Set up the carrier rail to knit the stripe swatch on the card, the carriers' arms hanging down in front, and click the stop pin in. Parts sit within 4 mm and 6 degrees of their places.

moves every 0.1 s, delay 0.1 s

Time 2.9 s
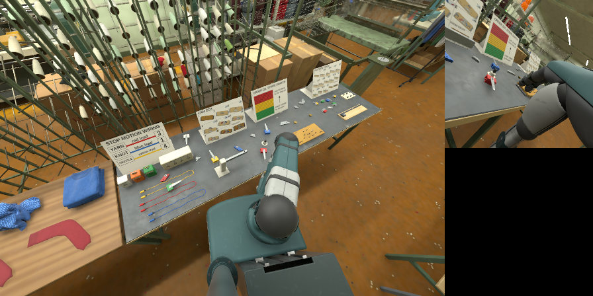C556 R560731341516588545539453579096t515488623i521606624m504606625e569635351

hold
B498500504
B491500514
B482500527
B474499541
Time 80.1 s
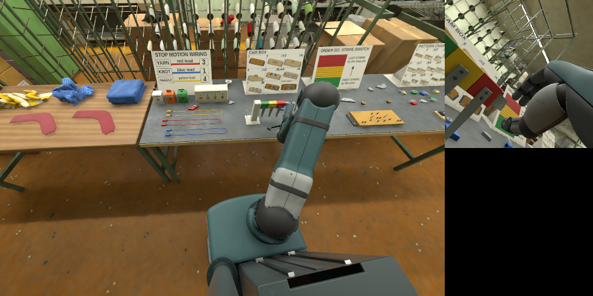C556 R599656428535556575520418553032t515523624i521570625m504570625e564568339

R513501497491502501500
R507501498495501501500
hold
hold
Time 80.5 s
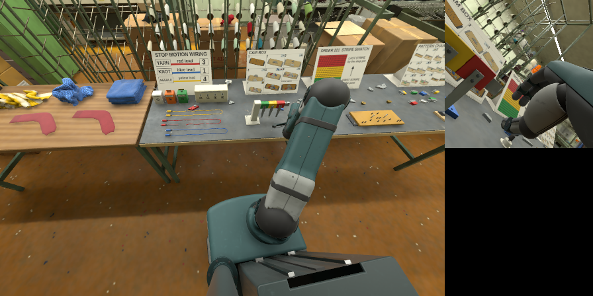C556 R604657426535567566524426563032t515523624i521570625m504570625e565564336

hold
B505500495
B517500482
R501501501 B532499464
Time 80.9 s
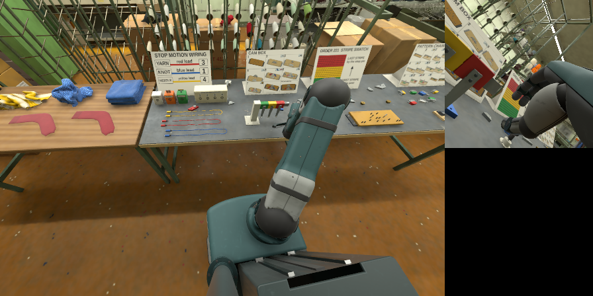C556 R604656426535567566524426563032t515523624i521570625m504570625e565564336

B545498448
R502501502 B552497442
R501500501500500500500 B553497442
B547497449
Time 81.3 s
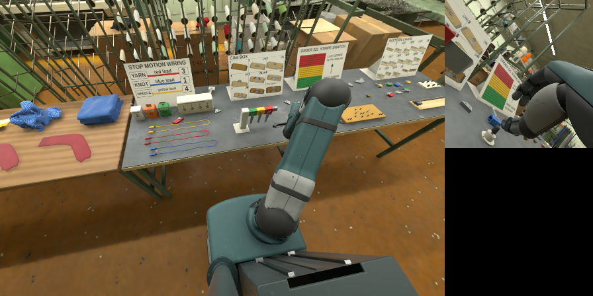C556 R605657426536567565524426563032t515523624i521570625m504570625e564564333

B537498460
R500499498 B522499477
R499499498
R499498498
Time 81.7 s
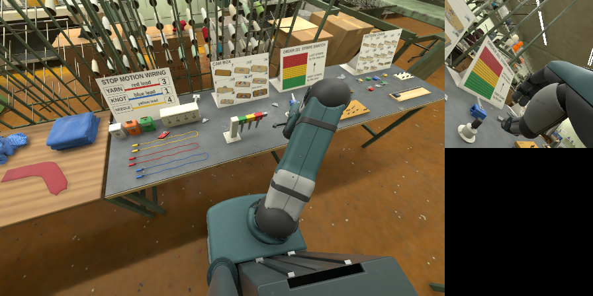C556 R605657425535567565524426563032t515523624i521570625m504570625e565564334

hold
hold
hold
hold
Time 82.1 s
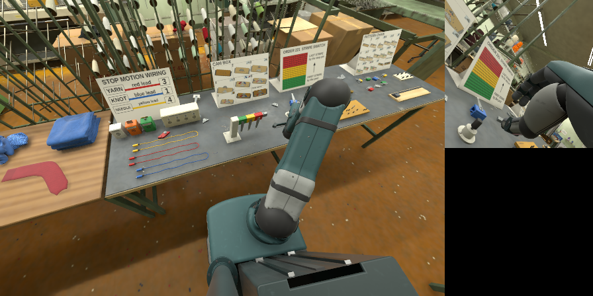C556 R604657426535567565524426563032t515523624i521570625m504570625e565564335

R502502504496500500500
R504504510492499500500
R506506514489499499500
R507507517486498499500
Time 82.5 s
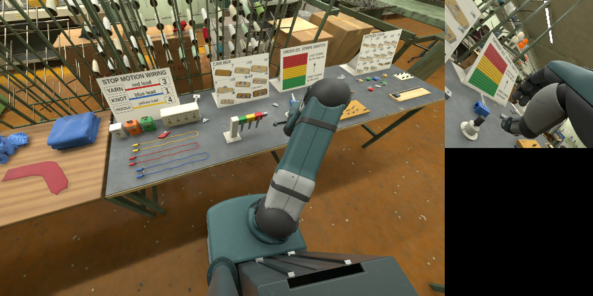C556 R606658429535572560523431569032t515523624i521570625m504570625e565563335

R508508519484498500500
R509508519483497500500
R509509519483497499500
R508508520484496500500
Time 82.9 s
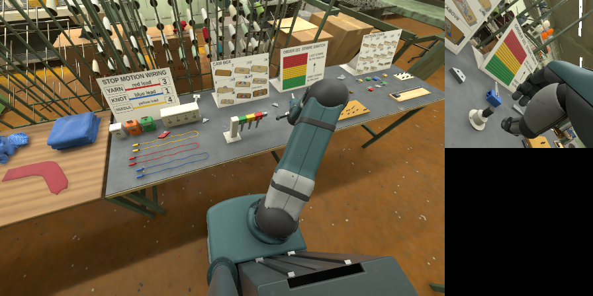C556 R609663436534584542520450584032t515523624i521570625m504570625e565565336

R508509520484496500500
R509509520484496500500
R509509519484496500500
R508509519484495501500
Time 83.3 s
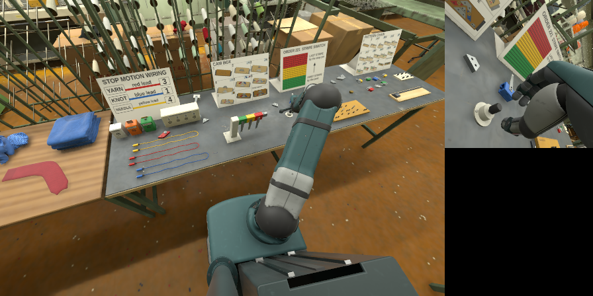C556 R613667444532592522514472595032t515523624i521570625m504570625e566571340

R508509519485495501500
R508509519486495501500
R506508516489495501500
R504506511492496500500
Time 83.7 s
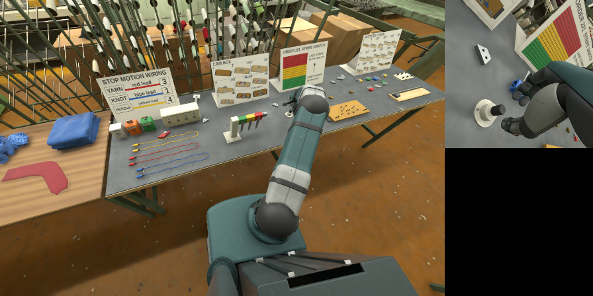C556 R617671452530595503507494600032t515523624i521570625m504570625e569584346

R502502505496498500500
hold
R500500500500500500500
hold
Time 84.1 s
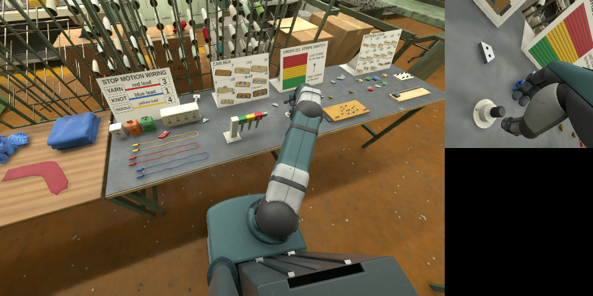C556 R617672453530595499504500600032t515523624i521570625m504570625e570592349

hold
R500507500
R500515500
R500518500
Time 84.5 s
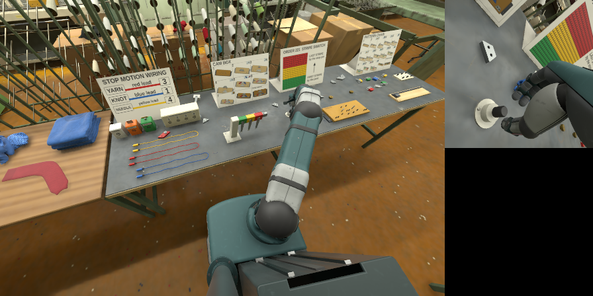C556 R617675454530595499504500600032t515523624i521570625m504570625e570593349

R500515500
R500509499
hold
R500500500
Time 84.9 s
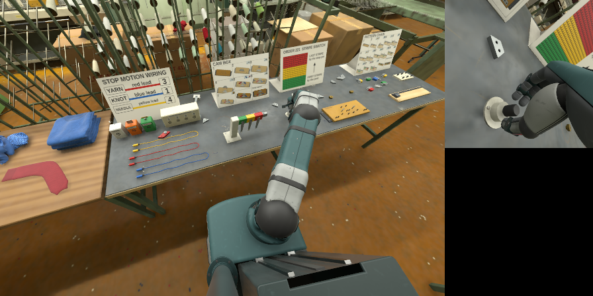C556 R618680453530595499504500600032t515523624i521570625m504570625e570596350

Rt500506500i500496500m500496500
hold
Rm500496500
Rt500505500i500496500m500496500
Rm500496500
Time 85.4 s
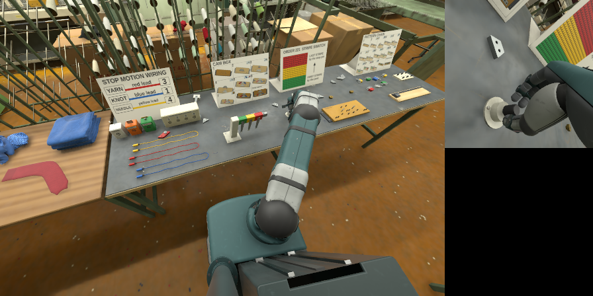C556 R617680453530595499504500600023t515528624i521567625m504566625e570596350

Rt500504500i500496500m500496500
Rt500504500i500496500m500496500
Rt500504500i501496500m500496500
Rt500499500i500498500m500496500
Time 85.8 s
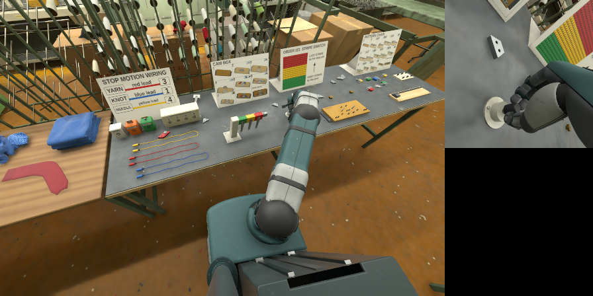C556 R618680453530595499504500600015t515533624i521563625m504562625e570596350

Rt500501500i501500500m501500500
Rt500506498i500498499m500500499
Rt501511497i500495498m500499499
Rt501509498i499496499
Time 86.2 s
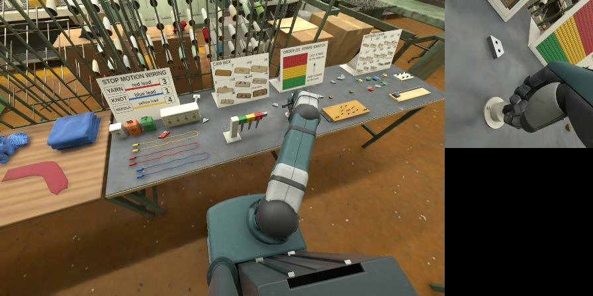C556 R618680453530595499504500600013t515533625i521562625m504561625e570596350

R500498500t501507498i499496499
R500492500
R500486500i500495499m500497499
R499479500
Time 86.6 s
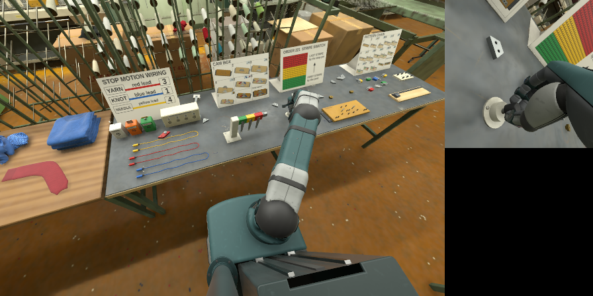C556 R617678453530595499504500600012t515535624i521562625m504561625e570594350

R496475498
R485473491500499500500t500507498
R472473483500497500500
R463474478500496500500t501508498i499494498
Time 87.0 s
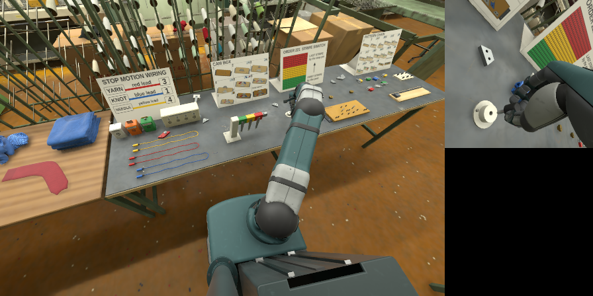C556 R615669452530595499504500600011t515534624i521561625m504560625e568586347

R460477476499496500500t501509497
R460478476499496501500m501497499
R459478476499495501500t501510497i500493498
R459478476499495500500
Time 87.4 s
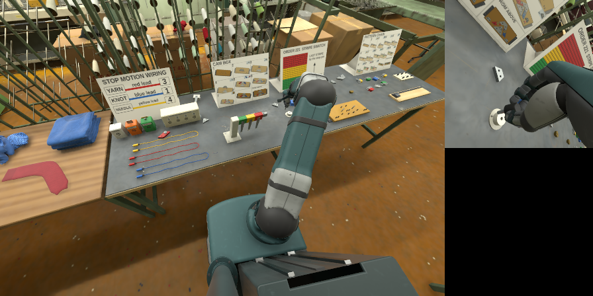C556 R598658442530595501497499600011t515535624i521561625m504560625e560566339

R459479476499495500500
R459479476499495500500
R459478476499494501500
R458478476499494500500
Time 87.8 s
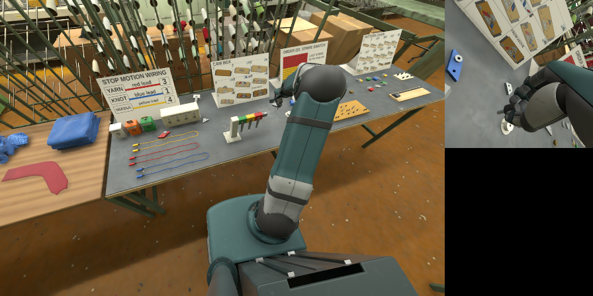C556 R579647430530595504488499599011t515535624i521561625m504560625e549549325

R459479477499494500500
R462482479499494501500
R467488481499495501500
R478500488
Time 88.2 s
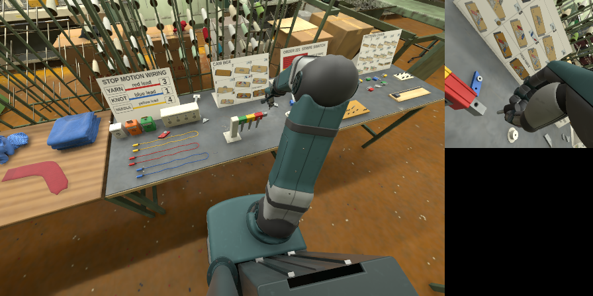C556 R562639420529595507479500598011t515535624i521561625m504560625e543541314

R490509496500498500500
R497509500500499500500
hold
R499500500
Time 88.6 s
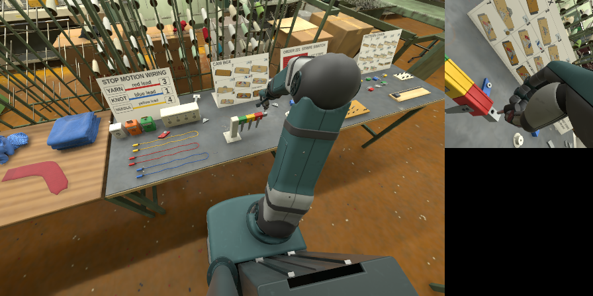C556 R558641418529595507477500597011t515535624i521561625m504560625e542541314

hold
hold
hold
R501502499502502501500
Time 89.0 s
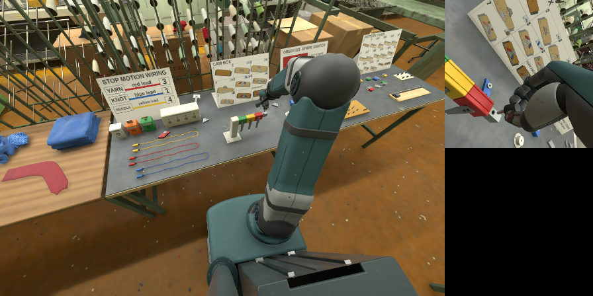C556 R558641418529595507477500597011t515535624i521561625m504560625e542541314

R501504499505504503500
R501505498506505503500
R501505498505504503500
R501505499503502502500
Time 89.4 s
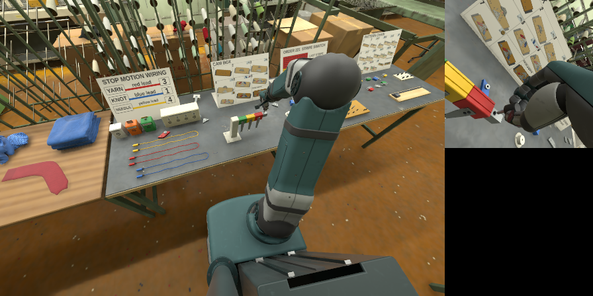C556 R558643417527596511482494598011t515535624i521561625m504560625e542541314

R501505500
R500505500
R500504500500500500500
hold
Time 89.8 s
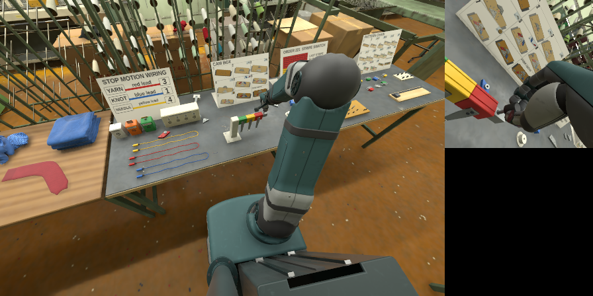C556 R558645417525596513484491598011t515535624i521561625m504560625e543541315

R500501500
hold
Rm500496499
R500501500t502512497i499492497m500495498
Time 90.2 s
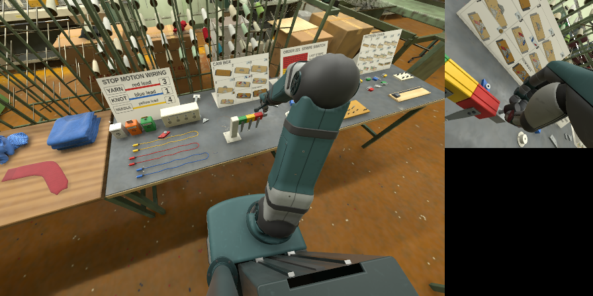C556 R558646417525596513484491598011t515535624i521561625m504560625e543541315

R500505500t502517494i499488496m500493497
R500509500t503518494
R500510500t503519493
R500510500
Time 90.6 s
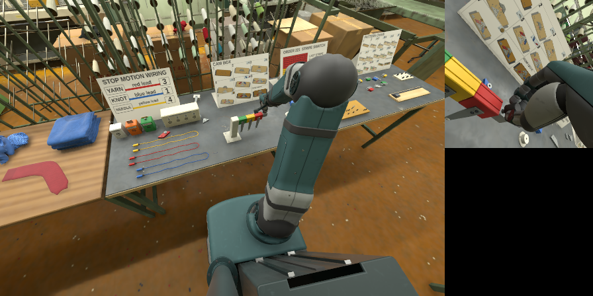C556 R558648418525596513484491598010t515535624i521560625m504560625e543542317

R500510500
R500511500
R500513500
R500512500
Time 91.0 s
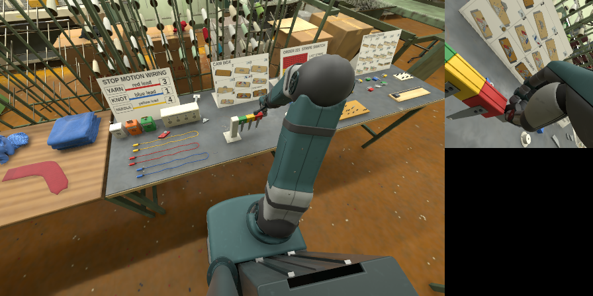C556 R558650418525596514484490598010t515535624i521560625m504560625e543543318

R500511500
hold
hold
R500507500
R500504500
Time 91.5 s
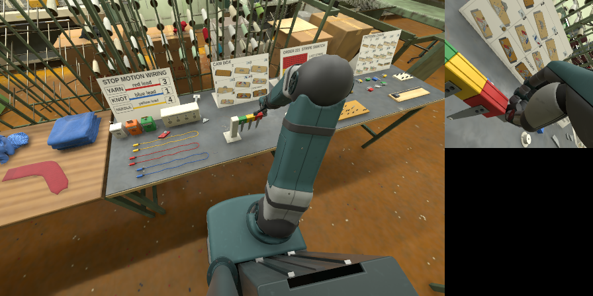C556 R558650418526596514484490598009t515535624i521560625m504560625e543543318

R500501501
R500498500
R500498500
Rt502519493
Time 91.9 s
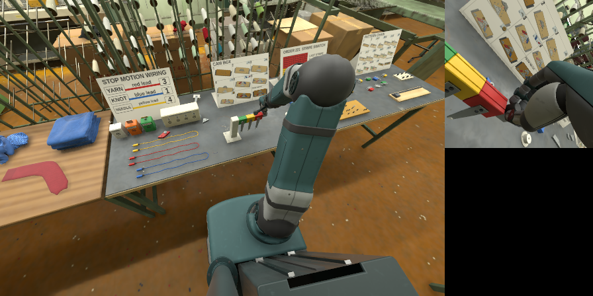C556 R558650417525596513484491598010t515535624i521560625m504560625e543543317

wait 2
Rt501510497i500494498m500497499
Rt501500500i500501500m500499500
Rt500498500i500502500m500502500
Rt500496500i500504500m500504500
Rt500493500i500506500m500507500
Rt500493500
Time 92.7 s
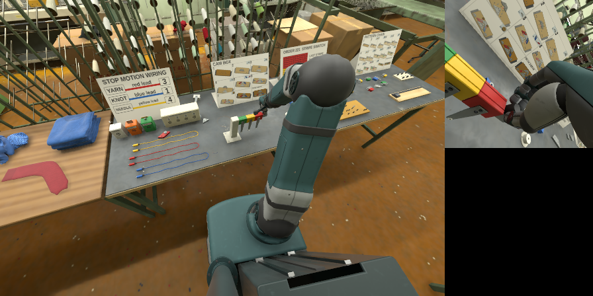C556 R558649417525596513484491598016t515532624i522563625m504563625e543542317

Rt500495500
Rt500498500
R501495500t500490500i500510500m500510500
R501484499501500500500t500486500i500514500m500514500
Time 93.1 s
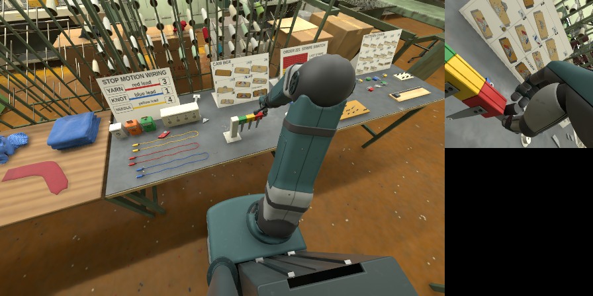C556 R559649417525596513484491598030t515525624i522569625m504569625e543542317

R503474495503501500500
R506469489507502499500
R510467482510503498500
R514466477513503497500
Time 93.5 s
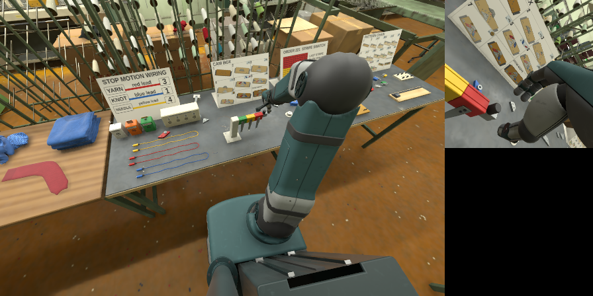C556 R560638414527594520486483598054t515513624i522581625m504581625e542538309

R515468476514504497500
R514471478513504497500
R513476482511503497500
R510481486508503498500
